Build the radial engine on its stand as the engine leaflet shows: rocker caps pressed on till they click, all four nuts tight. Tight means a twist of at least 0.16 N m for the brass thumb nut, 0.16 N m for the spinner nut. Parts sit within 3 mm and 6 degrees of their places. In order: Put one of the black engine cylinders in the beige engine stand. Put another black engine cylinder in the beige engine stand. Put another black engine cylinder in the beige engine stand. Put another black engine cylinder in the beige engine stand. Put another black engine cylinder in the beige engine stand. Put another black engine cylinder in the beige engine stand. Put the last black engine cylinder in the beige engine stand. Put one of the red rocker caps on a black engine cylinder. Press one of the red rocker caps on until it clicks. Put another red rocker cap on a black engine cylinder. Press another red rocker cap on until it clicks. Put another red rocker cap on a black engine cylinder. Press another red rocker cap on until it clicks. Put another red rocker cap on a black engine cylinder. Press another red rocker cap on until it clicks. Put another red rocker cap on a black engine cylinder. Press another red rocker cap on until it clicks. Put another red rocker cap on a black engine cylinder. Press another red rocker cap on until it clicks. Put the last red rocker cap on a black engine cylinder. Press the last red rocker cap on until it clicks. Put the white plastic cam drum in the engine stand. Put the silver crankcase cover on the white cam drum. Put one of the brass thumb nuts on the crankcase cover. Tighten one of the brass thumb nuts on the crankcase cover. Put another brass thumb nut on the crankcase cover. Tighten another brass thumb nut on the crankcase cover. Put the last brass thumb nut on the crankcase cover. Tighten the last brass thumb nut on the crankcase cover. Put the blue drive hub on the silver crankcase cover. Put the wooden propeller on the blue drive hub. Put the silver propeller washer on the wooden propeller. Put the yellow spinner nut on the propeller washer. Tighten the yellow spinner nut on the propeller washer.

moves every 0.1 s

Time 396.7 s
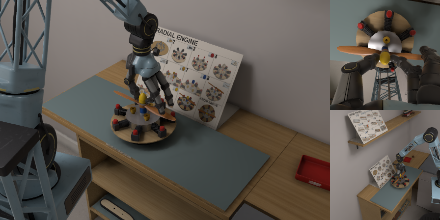C536 R482700538500600500578500438025t500475676i530597675m500523678r470601673e427550476

R500499500500545500500t500503499i500504498m500496499r500500499
R500499500500545500500i500507497m500496499r500503498
R500499500500531500500t500502499i500507496r500506497e496500503
R500500500500513500500i500508496m500497499r500507496
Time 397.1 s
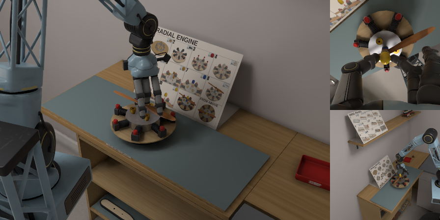C536 R482700538500600500530501404026t500475676i530603672m500523678r470603672e424550478

Ri500507496r500506496
Ri500506496r500506497
Ri500502498r500503498
R500499500500499500500t500501500i500499500m500498500r500499501
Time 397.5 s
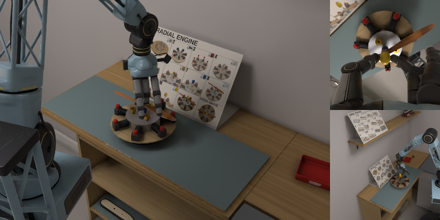C536 R482700538499600500527501404026t500474675i530610668m500523678r470611668e424550479

R500499500500497500500t500499500i500498502m500501500r500496502
R500500500500484500500
R500500500500467500500t500499500
R500500500500457500500t500498500m500501500
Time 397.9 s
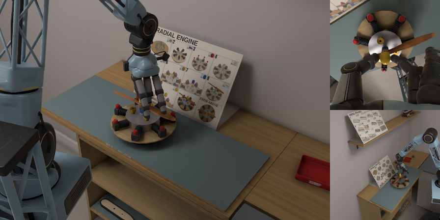C536 R482700538500600500550500413028t500473676i530609670m500525678r470607670e426550478

R500499500500455500500t500497500m500502500
R500499500500455500500m500502500
R500500499500455500500i500504497m500502500r500505497
R501500499500455500500i500509493r500511493
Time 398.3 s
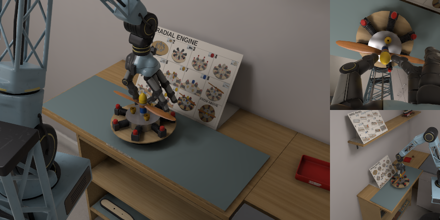C536 R482700538500600500593500463033t500471676i530609669m500527678r470608669e430549475

R500500500500455500500i500510492r500513491
R500500500500455500500i500511491r500511492
R500500500500456500500i500508493r500507494
R500500500500456501500i500506495r500504496
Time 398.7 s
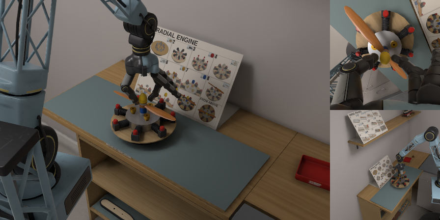C536 R482700538500600500596500528034t500470676i530621660m500528678r470623659e433549472

R500500500500455501500r500502498
R500500500500455500500r500505496
R500500500500456500500r500505496
R500500500500456500500
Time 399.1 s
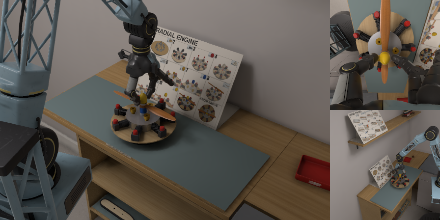C536 R482700538500600500558500581034t500470676i530624657m500528678r470624658e436549470

R500500500500455500500
R500499499500455500500r500501499
R500499499500456500500
R501500500500456500500
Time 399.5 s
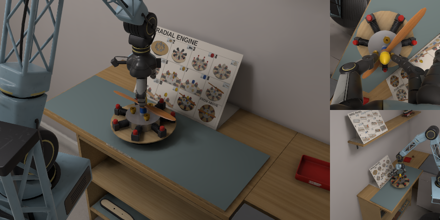C536 R482699538500600500496500600034t500470676i530624657m500528678r470623658e439549468

R500500500500455501500
R500500500500455501500
R500500500500455500500
R500500500500456500500
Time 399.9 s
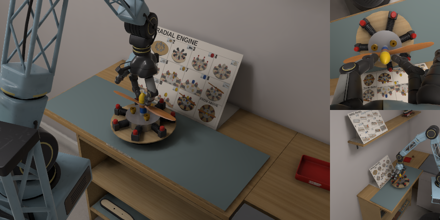C536 R482700538500600500435500576034t500470676i530624657m500528678r470623658e443549466

R500500500500456500500
R500500500500455500500t500501500m500498499
R500500500500455500500t500504500m500496499
R500500500500456500500t500505499i500499501m500491498r500500499
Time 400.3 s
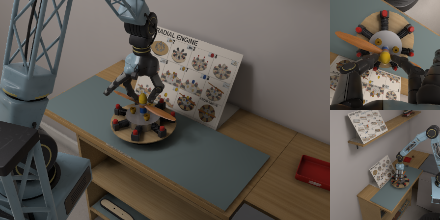C536 R482700538500600500402500519031t500471676i530624657m500526678r470623658e446549464

R500500500500464500500t500500501i500501500m500500501r500501499
R500500500500482500500t500499500m500501500
R500500500500504500500t500505499i500497503m500492498r500502498
R500500500500527500500t500512496i500494506m500482494r500498502
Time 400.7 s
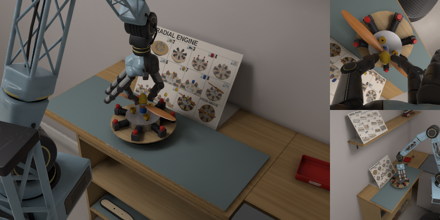C536 R482700538500600500400500491027t500473676i530624658m500524678r470621660e448550463

R500500500500541500500t500514496i500491508m500480493r500493505
R500500501500546500500t500511497i500491507m500483494r500492506
R500499500500545500500t500509498i500492506m500487496r500492506
R500499500500545500500t500507498i500492506m500489497r500492505
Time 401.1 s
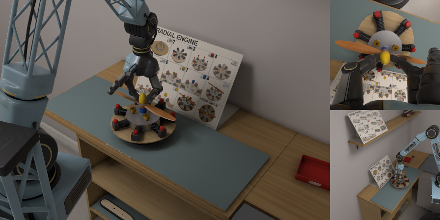C536 R482700538500600500414500551024t500475675i530614666m500522677r470613666e444549465

R501500500500545500500t500505498i500492505m500492497r500492505
R500500500500545500500t500503499i500495503m500494498r500494504
R500500500500545499500t500502499i500500499m500496498r500495503
R500500500500545500500i500500499m500496499r500499500
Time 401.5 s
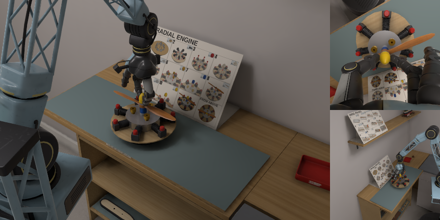C536 R482700538500600500464500593025t500474676i530607671m500523678r470605672e441549467

R500500500500545500500i500499500m500495499r500502498
R500500500500545500500t500505499i500496502m500492498r500500499
R500499500500544500500t500506498i500494504m500491497r500496502
R500499500500544500500i500492504r500493504
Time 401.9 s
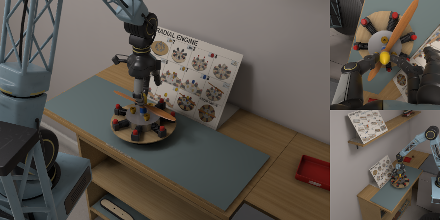C536 R482700538500600500529500596025t500474676i530604672m500522678r470604672e438549469

R500500500500545500500t500505499m500493498r500494503
R500500500500545500500t500504499
R500499500500545500500i500501500m500494498r500499500
R500499500500545500500i500502499r500502499
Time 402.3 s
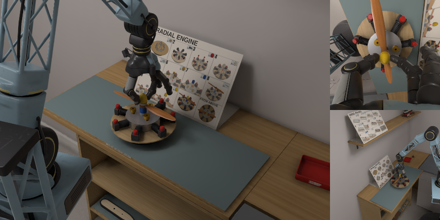C536 R482700538500600500582500557025t500474676i530598674m500522678r470598675e434549472

R500500500500544500500i500503499m500495498r500504498
R500500500500544500500t500503499i500504498m500495499r500505498
R500499500500545500500i500504498r500505498
R500499500500545499500t500504499i500503498
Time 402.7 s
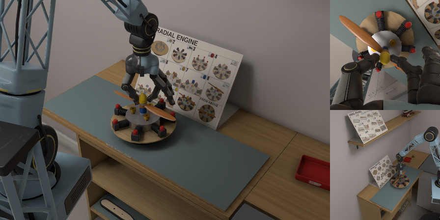C536 R482700538499600500600501494025t500474676i530602673m500523678r470603672e431549474

R500500500500545500500
R500500500500545500500t500503499i500502499m500496498r500501499
R500500500500545500500i500503498m500496499r500503498
R500499500500545500500t500502500i500505497m500497499r500505497
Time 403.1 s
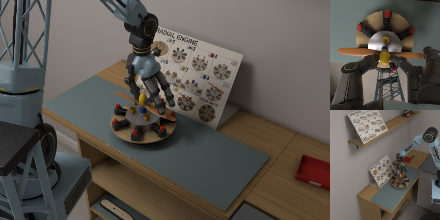C536 R482700538500600500575501434025t500474676i530605671m500523678r470605671e427550476

R500499500500546500500i500506497m500496499r500506497
R500500500499542500500t500503499i500504498r500503498
R500500500499525500500t500503499r500501499
Rt500502499i500501499m500497499r500502498
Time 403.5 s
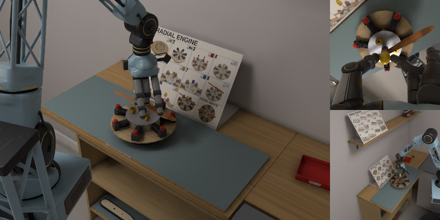C536 R482700538499600500529500404026t500474676i530611668m500523678r470610668e424550479

R500499500500501500500t500501500i500503498m500497499r500504497
Ri500504497m500498499r500504497
Ri500504497m500497499r500503498
Ri500501499m500498499
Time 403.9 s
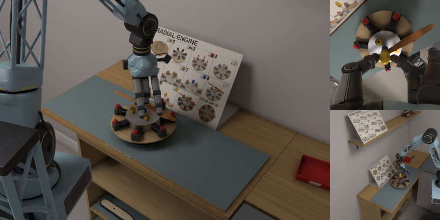C536 R482700538499600500527500404026t500474676i530614665m500524678r470614665e424550479

R500500500500499500500t500501500i500499501m500499500r500499501
R500500500500494500500t500499500i500498502m500501500
R500500500500479500500
R500500500500463500500t500498500m500501500
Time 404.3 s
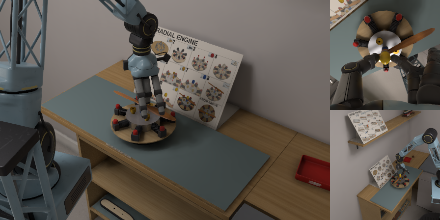C536 R482700538500600500540500408028t500473676i530613666m500525678r470613666e425550479

R500500499500456500500t500498500m500501500
R500499499500455500500t500497500m500503500
R500499500500455500500i500505496r500505496
R500500500500455500500i500508493r500508494
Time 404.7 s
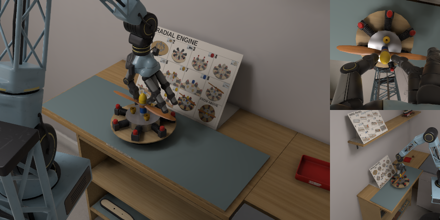C536 R482700538500600500588500452033t500471676i530614666m500527678r470614666e428550476

R500500500500455501500i500509492r500509493
R500500500500455501500i500507494r500507495
R500500500500456500500i500505496
R500500500500456500500r500502498
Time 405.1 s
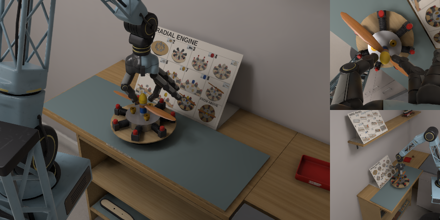C536 R482700538500600500599500517035t500470676i530623658m500528678r470624658e432549473

R500500500500455500500
R501500500500455501500r500503497
R500500500500456501500
R500500500500456500500
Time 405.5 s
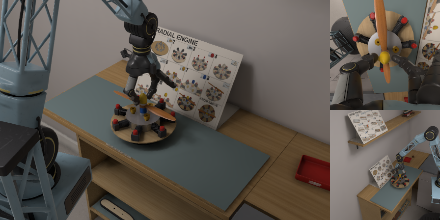C536 R482700538500600500567500574035t500470676i530624657m500528678r470622659e435549471

R500500499500455500500
R500500499500455500500
R501500500500455500500
R500499500500456501500
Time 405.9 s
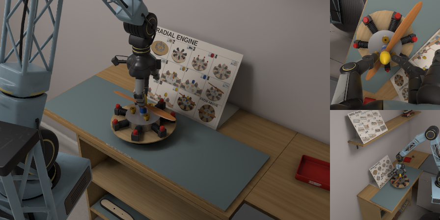C536 R482700538500600500507500600035t500470676i530624657m500528678r470622659e438549469

R500499500500456501500
R500500500500455500500
R500500500500455500500
R500500500500456500500
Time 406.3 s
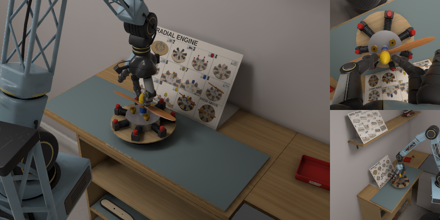C536 R482700538500600500444500583035t500470676i530624657m500528678r470622659e442549467

R500500500500456500500
R500500500500455500500
R500500500500455500500t500503500m500497500r500502498
R500500500500455500500t500503499m500497499
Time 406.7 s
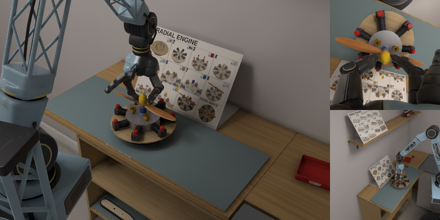C536 R482700538500600500405500530034t500470676i530624657m500528678r470622659e445549465

R500500500500456500500t500509497i500496503m500487496r500500499
R500500500500469500500t500502500i500500499m500498500r500503497
Rt500504499i500500501m500494498r500503497
R500500500500512500500t500509497i500496504m500486495r500501499
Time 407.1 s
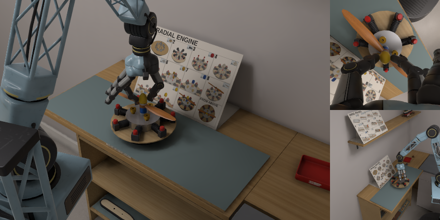C536 R482699538500600500401500486027t500474675i530623658m500524678r470620662e447549463

R500500500500533500500t500513495i500494505m500479492r500496503
R500500500500543500500t500511496i500492506m500481493r500494505
R500500500500546500500t500511497i500492506m500482494r500494504
R500499500500545500500i500492505m500483495r500496503
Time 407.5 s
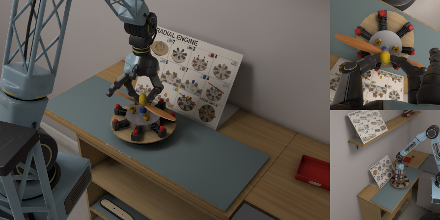C536 R482700538500600500409500541024t500475675i530615665m500522677r470612668e445549465

R500499500500545500500t500510497i500492505m500484495r500497502
R500500500500545500500t500509497i500492505m500485495r500495503
R500500500500545500500t500508498i500492505m500487496r500498501
R500500500500545500500t500507498i500492505m500489496r500497502
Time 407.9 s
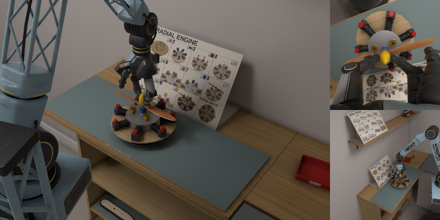C536 R482700538500600500454500589024t500475675i530605671m500522677r470607671e441549467

R500500500500545500500t500506498i500491504m500490497r500496502
R500500500500544500500t500505498i500493504m500491497
R500500500500544500500i500495502m500492498r500498501
R500500500500545500500r500497502
